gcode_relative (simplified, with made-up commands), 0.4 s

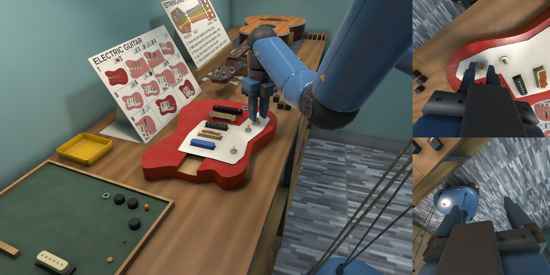R 357 -383 118, 0 0 -100, -5 -100 0, 94. L 471 -22 83, 0 0 -100, 33 94 0, 27. Base. Camera 8 630 529, 61 -57 -55, -70 -71 -4

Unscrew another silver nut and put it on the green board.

T2 G91 G1 X0.3 Y-0.1 Z-15.4
